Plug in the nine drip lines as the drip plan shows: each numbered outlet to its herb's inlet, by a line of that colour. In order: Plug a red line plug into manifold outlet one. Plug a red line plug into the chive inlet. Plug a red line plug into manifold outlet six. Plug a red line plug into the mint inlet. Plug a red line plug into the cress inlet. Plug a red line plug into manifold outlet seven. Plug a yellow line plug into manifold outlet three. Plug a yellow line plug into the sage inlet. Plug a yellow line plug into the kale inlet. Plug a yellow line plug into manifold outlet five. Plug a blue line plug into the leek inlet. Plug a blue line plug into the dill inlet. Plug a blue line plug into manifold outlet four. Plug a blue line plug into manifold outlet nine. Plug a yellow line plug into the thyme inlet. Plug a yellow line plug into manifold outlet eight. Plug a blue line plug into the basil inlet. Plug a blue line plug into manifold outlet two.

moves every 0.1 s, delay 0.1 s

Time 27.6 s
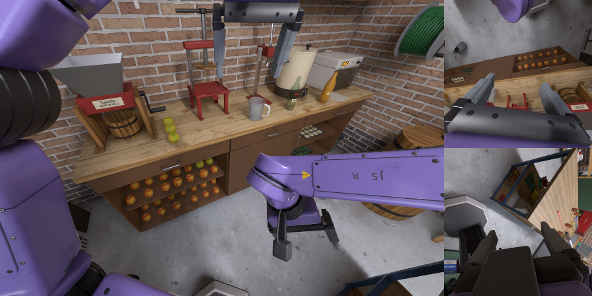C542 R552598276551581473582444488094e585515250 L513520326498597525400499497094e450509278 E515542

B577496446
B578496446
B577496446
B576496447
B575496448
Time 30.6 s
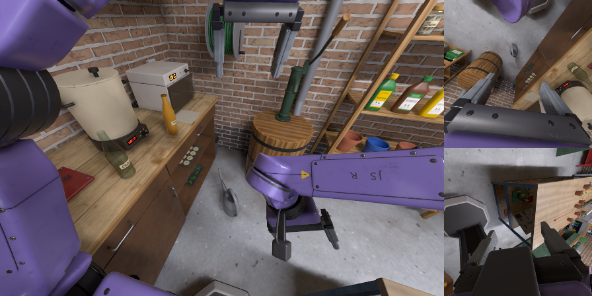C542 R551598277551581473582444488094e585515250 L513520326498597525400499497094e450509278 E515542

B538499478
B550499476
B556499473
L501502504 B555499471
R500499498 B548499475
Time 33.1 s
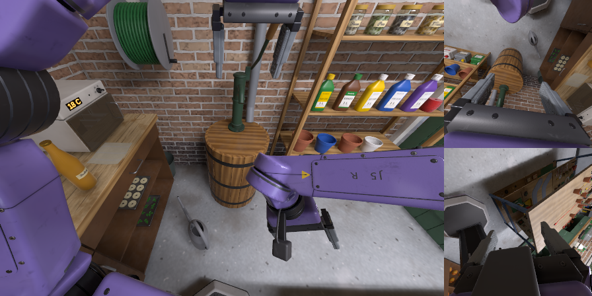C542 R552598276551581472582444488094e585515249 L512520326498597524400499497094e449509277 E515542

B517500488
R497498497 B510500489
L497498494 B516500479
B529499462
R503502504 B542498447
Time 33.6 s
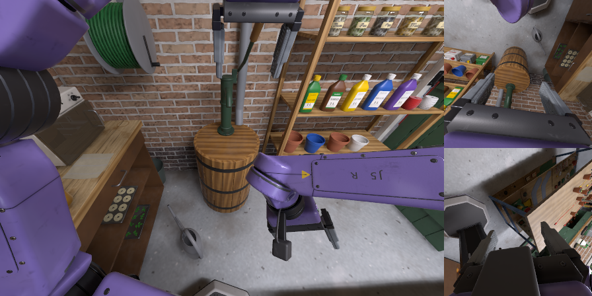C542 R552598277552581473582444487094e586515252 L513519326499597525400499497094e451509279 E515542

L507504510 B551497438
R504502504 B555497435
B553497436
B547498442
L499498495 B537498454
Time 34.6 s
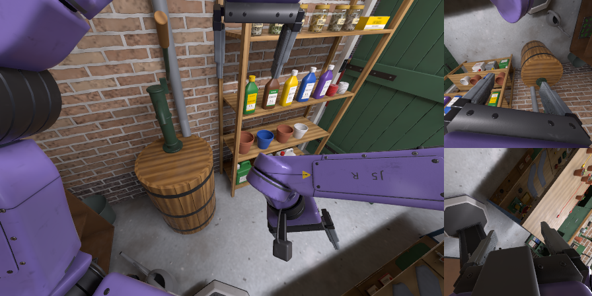C542 R552598276551581472582444488094e585515249 L513520326498597524400499497094e449509277 E515542

L502501502
hold
hold
hold
hold
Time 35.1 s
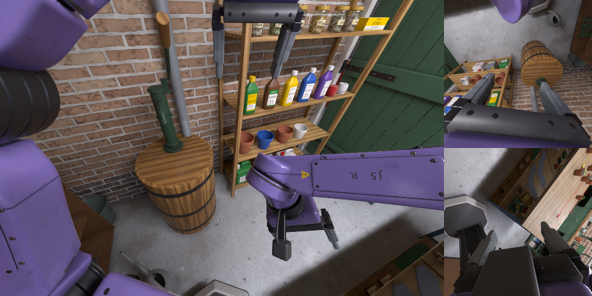C542 R551598276551581473582444488094e585515250 L512520326498597524400499497094e449509277 E515542

hold
hold
hold
hold
B502500501
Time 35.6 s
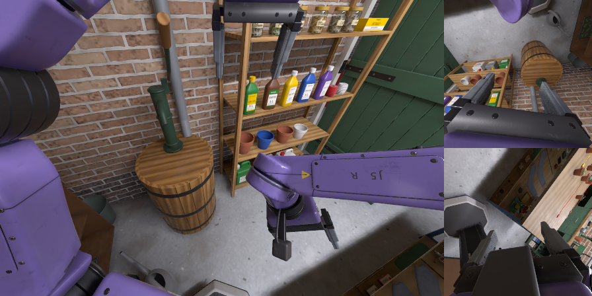C542 R551598277551581473582444488094e585515250 L513520326498597525400499497094e449509278 E515542

B510500507
B523500516
B532501523
B530501523
B518500514
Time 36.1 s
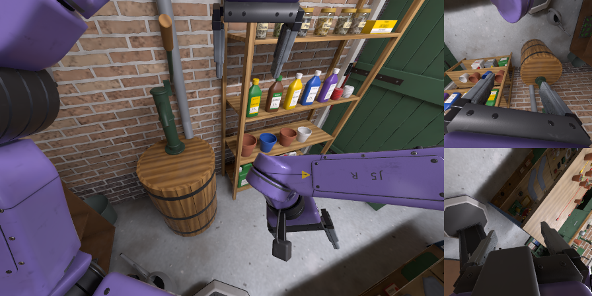C542 R551598277551582473582444487094e585515251 L513520326498597525400499497094e449509279 E515542

B507500511
B506500521
B510501538
L499501503 B514501554
R499502509 B517501563
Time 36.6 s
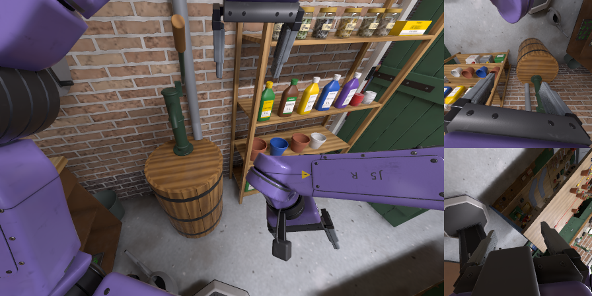C541 R551598277551582473582444487094e585515253 L513519326498597526400499497094e450509280 E515542

B519501566
B518501564
B515501556
B511501542
B506501523
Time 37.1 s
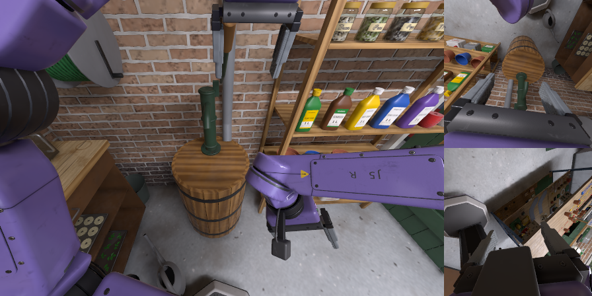C542 R551598277551581473582444488094e585515250 L512520326498597525400499497094e450509278 E515542

R502501500 B502500509
R502500498 L502500498 B500500506
B500500514
L500499499 B500500524
L498500502 B500500533
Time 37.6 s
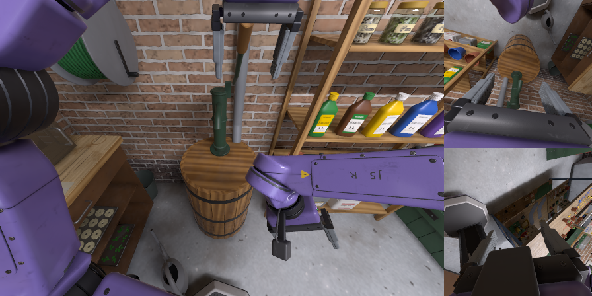C542 R551598277551581473582444488094e585515250 L512520326498597525400499497094e449509278 E515542

B500500540
B500500548
B500500555
R499500500 B500500561
B500500566
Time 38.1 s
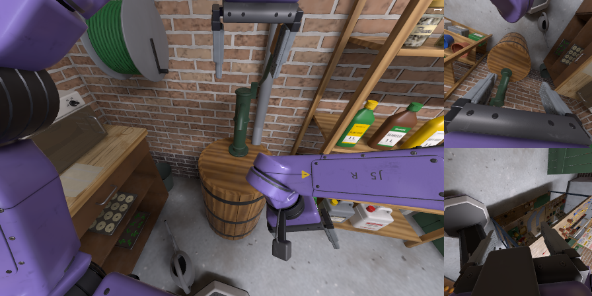C542 R551598277551581473582444488094e585515250 L512520326498597525400499497094e449509278 E515542

L498500500 B500500572
B500500576
B500500580
B500500582
B500500584
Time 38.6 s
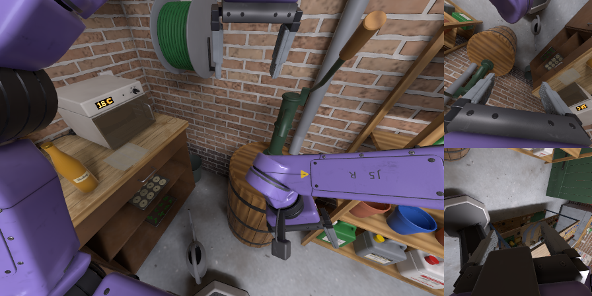C542 R551598277551581473582444488094e585515250 L512520326498597525400499497094e449509277 E515542

B500500585
B501500585
B501500584
B500500583
B500500581
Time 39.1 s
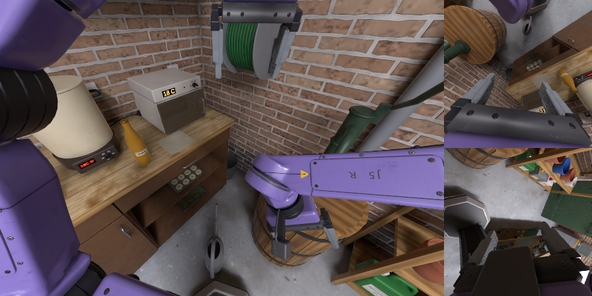C542 R551598277551581473582444488094e585515250 L512520326498597525400499497094e449509278 E515542

B500500577
B500500572
B500500567
B500500562
B500500556
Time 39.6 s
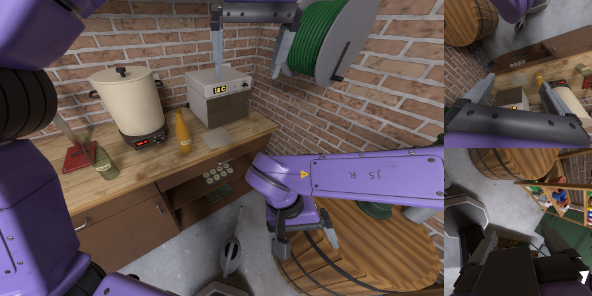C542 R551598277551581473582444488094e585515250 L512520326498597525400499497094e449509278 E515542

B500500549
L501500500 B500500542
R501500499 B500500534
B500500526
B500500517
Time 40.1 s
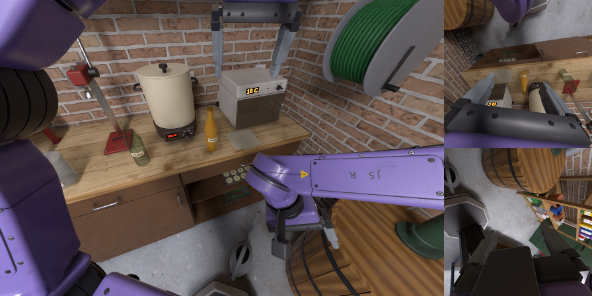C542 R551598277551581473582444488094e585515250 L512520326498597525400499497094e449509278 E515542

L502500499 B500500509
B496500507
B485500516
B476500525
L496497495 B477500524
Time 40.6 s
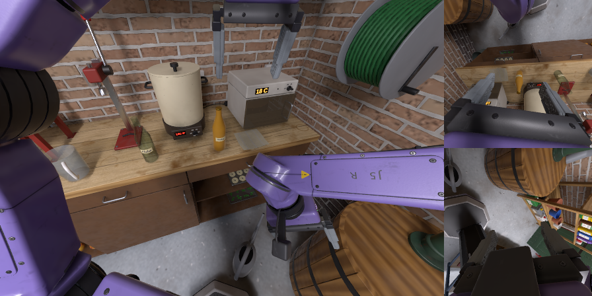C542 R551599276551581472582444488094e583515248 L512520326498597524400498497094e448508274 E515542

L496497495 B488500513
R501500501 L501500502
hold
hold
hold
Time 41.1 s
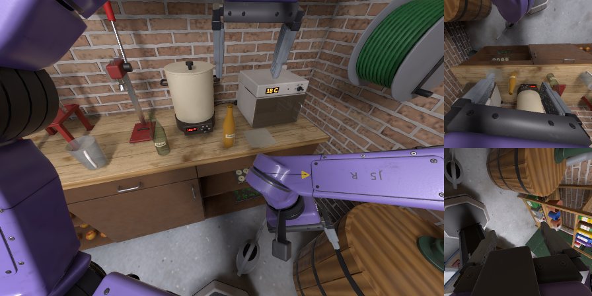C542 R551598276551581473582444488094e585515250 L513520326498597525400499497094e449509277 E515542

hold
hold
hold
hold
hold
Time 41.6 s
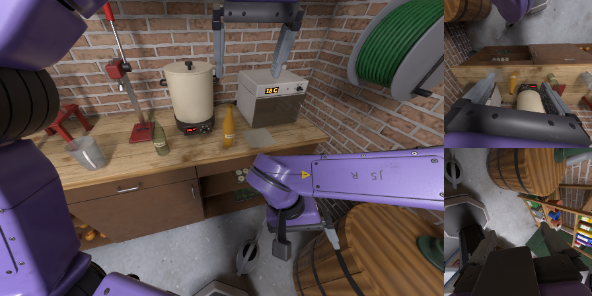C542 R552598277551581473582444488094e586515250 L513520326498597525400499497094e450509278 E515542

hold
hold
hold
hold
B500500495
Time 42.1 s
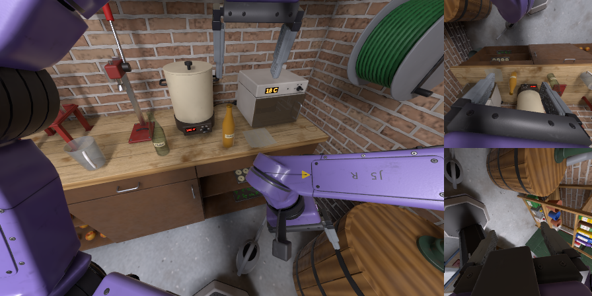C542 R552598277551581473582444488094e585515250 L513520326498597525400499497094e450509278 E515542

B500500488
B500500479
B500500470
B500500462
L502500500 B500500455
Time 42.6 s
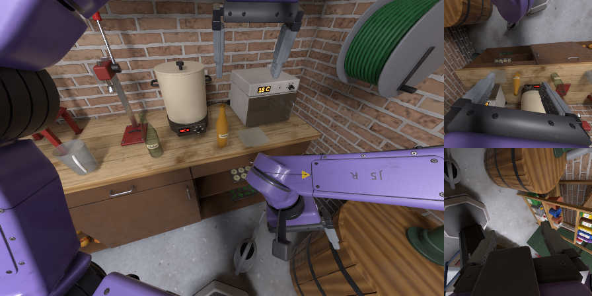C542 R552598277551581473582444488094e585515250 L513520326498597525400499497094e450509278 E515542

R501500499 B500500448
B500500442
B500500436
L501500499 B500500431
B500500426
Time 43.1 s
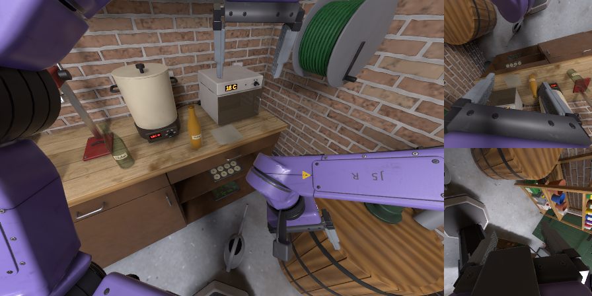C542 R552598276551581473582444488094e585515250 L513520326498597525400499497094e450509277 E515542

B500500422
B500500419
B500500417
B500500416
B500500415
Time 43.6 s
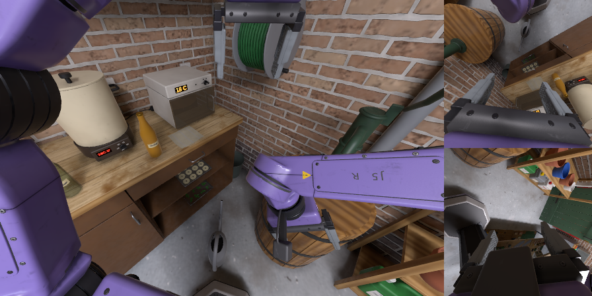C542 R552598276551581473582444488094e585515250 L513520326498597525400499497094e450509277 E515542

B500500415
B500500416
B500500418
B500500421
B500500425
